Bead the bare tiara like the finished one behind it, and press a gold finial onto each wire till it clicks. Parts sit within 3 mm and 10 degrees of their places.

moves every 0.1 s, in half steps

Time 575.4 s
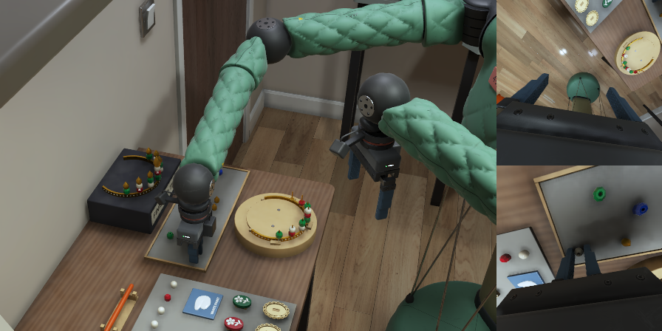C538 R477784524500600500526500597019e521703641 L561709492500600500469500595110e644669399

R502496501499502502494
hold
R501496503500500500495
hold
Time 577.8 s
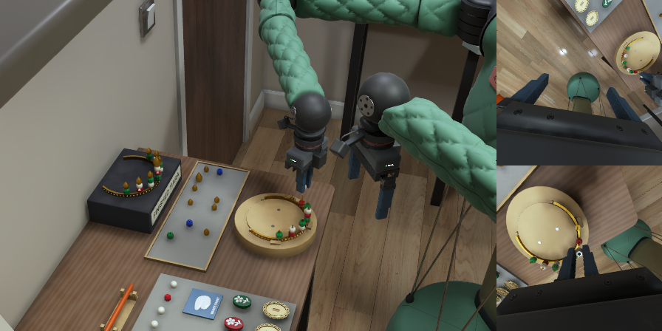C538 R540762562500600500561500579014e528693686 L561709492500600500469500595110e644669399

hold
R502508501
R500518500
R500524500
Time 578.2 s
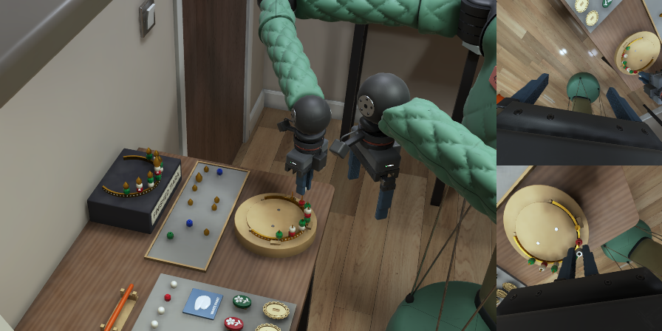C538 R540764561500600500561500579014e528694686 L561709492500600500469500595110e644669399

R500520500
R501522503
R501524503
R501520503
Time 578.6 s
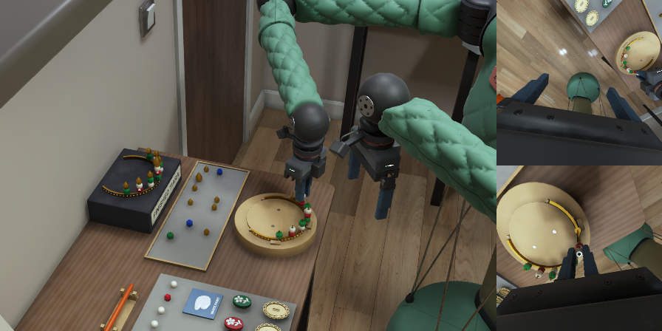C538 R540769561500600500561500579014e528697686 L561709492500600500469500595110e644669399

R502512501
hold
hold
hold
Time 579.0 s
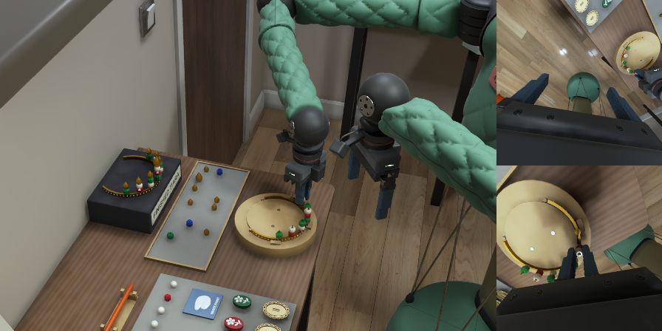C538 R540771561500600500561500579014e528698685 L561709492500600500469500595110e644669399

R501498503498502499510
hold
R501498503500500500500
hold
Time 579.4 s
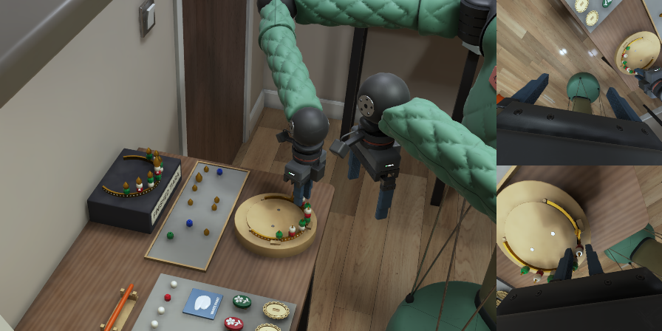C538 R540771561500600500561500579024e528699686 L561709492500600500469500595110e644669399

hold
hold
R501484503
R501462503
R484450496
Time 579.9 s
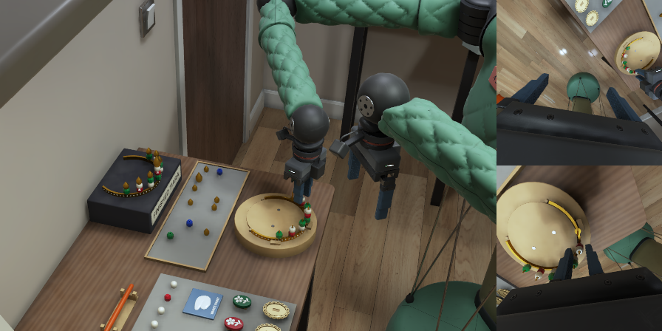C538 R539768561500600500561500579024e528697686 L561709492500600500469500595110e644669399

R457454489
R428468481e490478481
R406484477500498500500
R395498472
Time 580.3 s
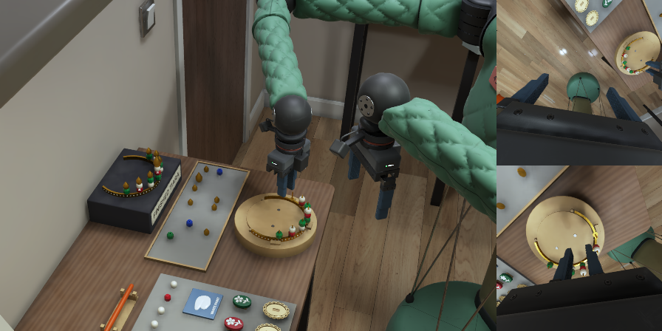C538 R526762558500600500561500579024e526692683 L561709492500600500469500595110e644669399

R392508473500498500500
R395512472
R396514475499498502500
R395518472
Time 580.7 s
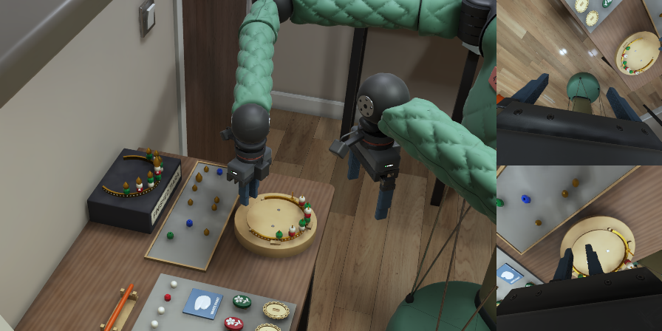C538 R504764551501600500560499580024e524694676 L561709492500600500469500595110e644669399

R394522474499498502500e486512438
R395524472
R398524474499498502500
R400526475
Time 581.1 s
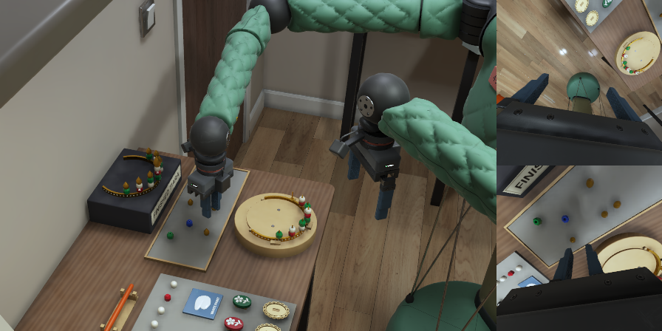C538 R485769546501600500559499581024e522696665 L561709492500600500469500595110e644669399

R398528474
R408526478499498502500
R430522482
R454514490
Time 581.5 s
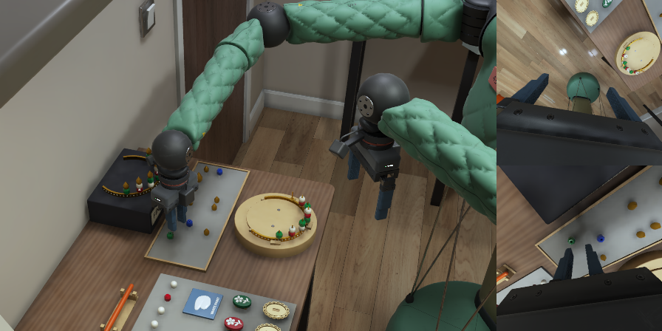C538 R464775540501600500558499581024e521699652 L561709492500600500469500595110e644669399

R480506496
hold
hold
hold
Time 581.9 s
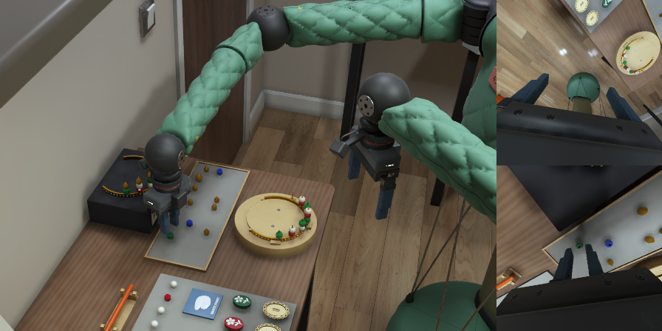C538 R461776540500600500558500582024e521699650 L561709492500600500469500595110e644668399

R501512503
R504526502
R504534502
R501530503
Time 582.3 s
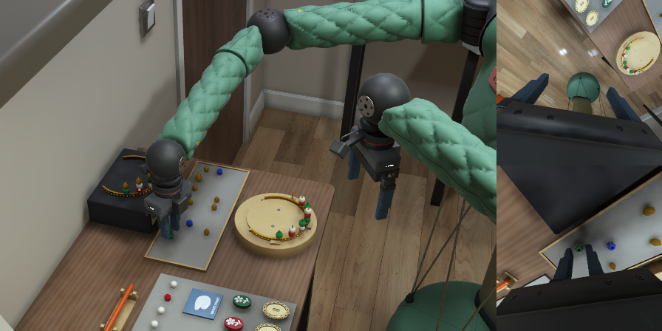C538 R461781540500600500558500582024e521702650 L561709492500600500469500595110e644669399

R501518503
hold
hold
R503496503500500500494
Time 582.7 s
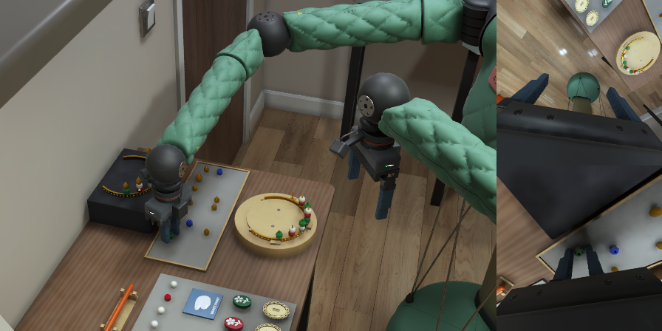C538 R461783540500600500558500582024e521703650 L561709492500600500469500595110e644668399

hold
hold
R502498501500500500494
hold
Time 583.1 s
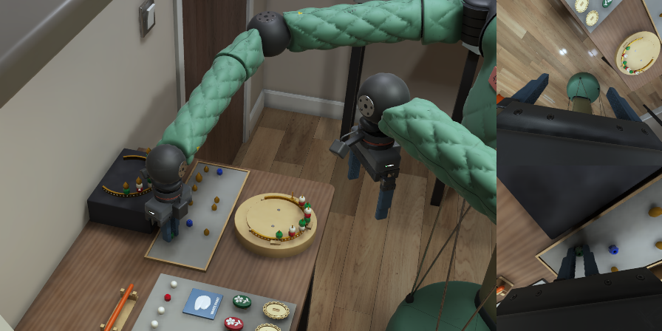C538 R461783540500600500558500582015e521703650 L561709492500600500469500595110e644669399

R501498503499500502494
hold
R501498503500500500500
R503494503
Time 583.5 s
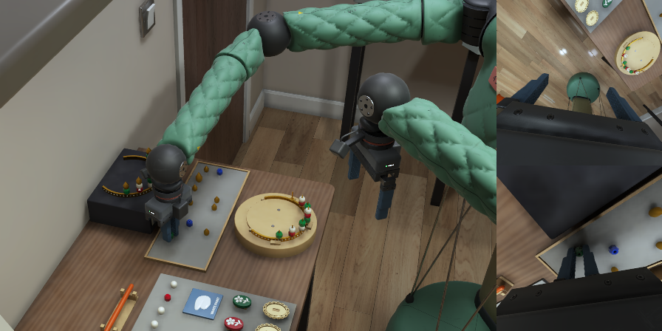C538 R461783540500600500558500582015e521703650 L561709492500600500469500595110e644669399

R519480508
R537462515
R563450526
R585448535
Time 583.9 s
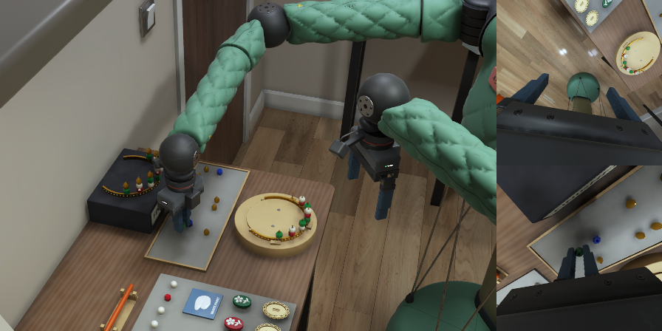C538 R470776543499600500558500581015e521700656 L561709492500600500469500595110e644668399

R598452540
R601458539e508482555
R601464539
R603468538
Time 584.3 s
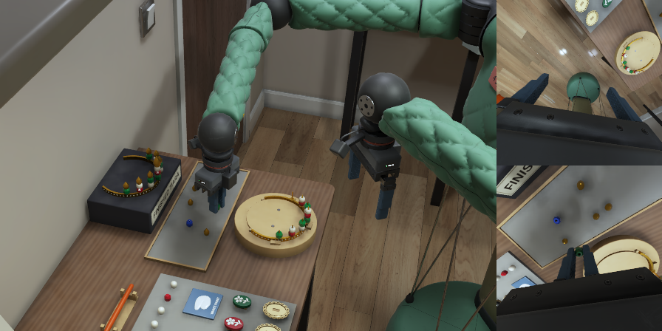C538 R491768551499600500558501582015e523695671 L561709492500600500469500595110e644669399

R604470540
R608474542
R606478541
R608482542e513496542
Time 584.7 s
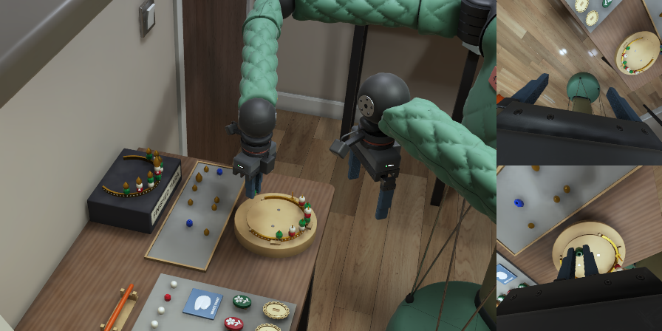C538 R512763559499600500558501582015e526693682 L561709492500600500469500595110e644669399

R606490541e513498538
R604498540e512504533
R588504534
R566508525
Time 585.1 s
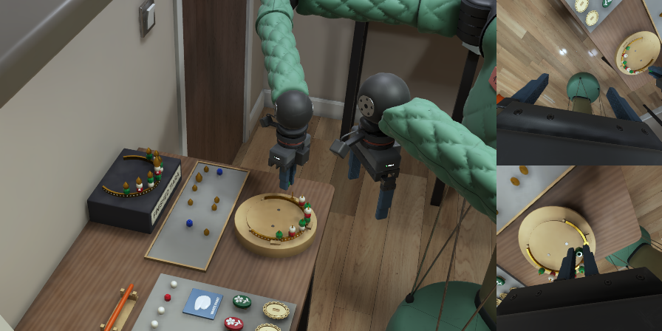C538 R531763566499600500558500582015e529693691 L561709492500600500469500595110e644669399

R535506514
hold
hold
R502498501
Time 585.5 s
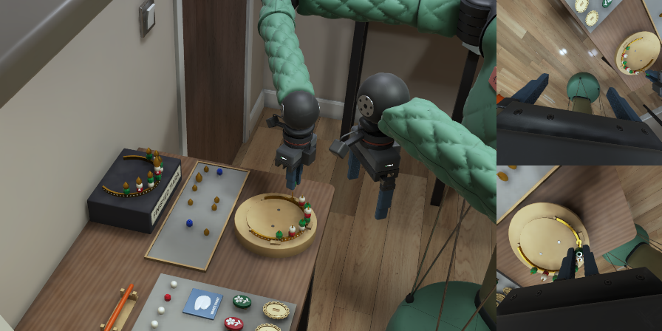C538 R534764567500600500558500582015e530694692 L561709492500600500469500595110e644669399

hold
hold
R502508501
R503518499
R503522499
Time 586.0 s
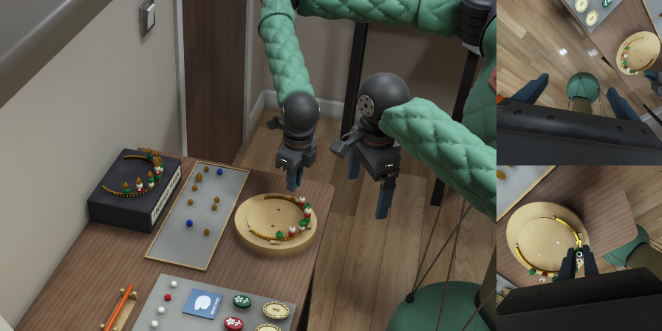C538 R534766567500600500558500582015e530695692 L561709492500600500469500595110e644669399

R502520501
R501524503
R501528503
R502524501
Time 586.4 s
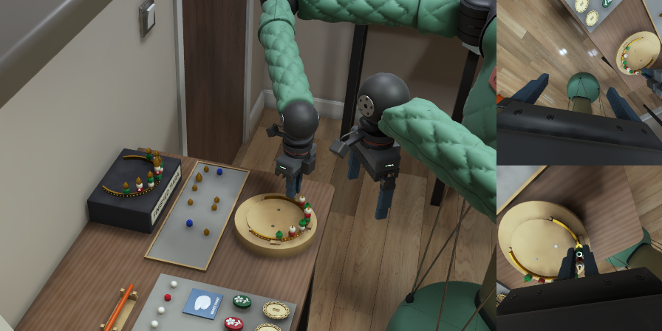C538 R534772567500600500558500582015e530698691 L561709492500600500469500595110e644669399

R502516501
hold
hold
hold
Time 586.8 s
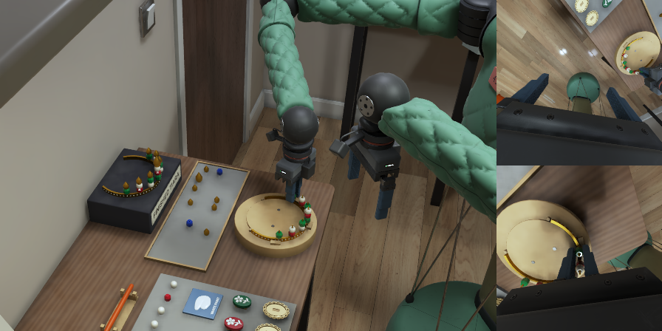C538 R534774567500600500558500582015e530699691 L561709492500600500469500595110e644669399

R501498503500500500510
hold
hold
hold
R502484501
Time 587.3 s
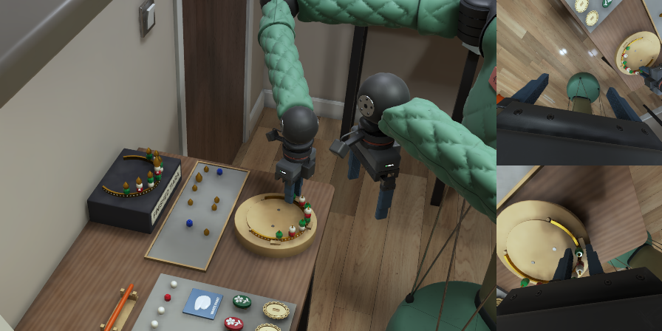C538 R534774567500600500558500582025e530699691 L561709492500600500469500595110e644669399

R502462501
R487448495500498500500e493472491
R461448484500492500500
R436464472500488500500
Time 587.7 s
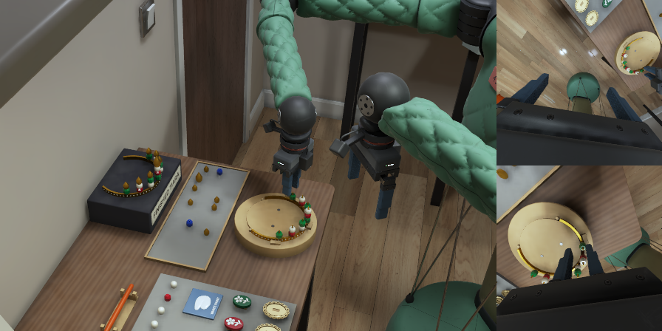C538 R531766565500600500556500583025e529694690 L561708492500600500469500595110e644669399

R414484461500484500500
R403502456500480500500
R401512457500480500500
R403518458499480502500e482508439
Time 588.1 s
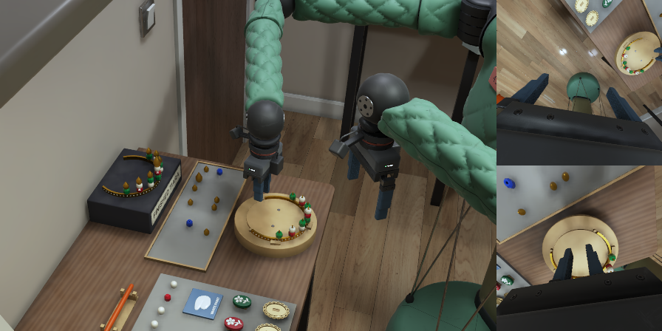C538 R512765557501600501545499589025e526694681 L561709492500600500469500595110e644669399

R403524456499482502500
R407528458499482502500
R406534460499482502500
R415532465499484502500
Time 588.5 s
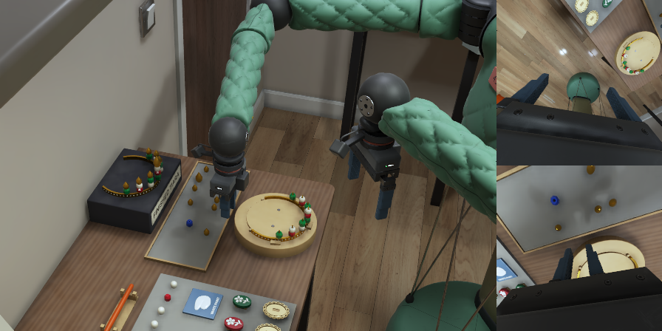C538 R495771549501600501535499594025e523696669 L561709492500600500469500595110e644669399

R433528473499486502500
R461516484
R485506494499496502500
hold
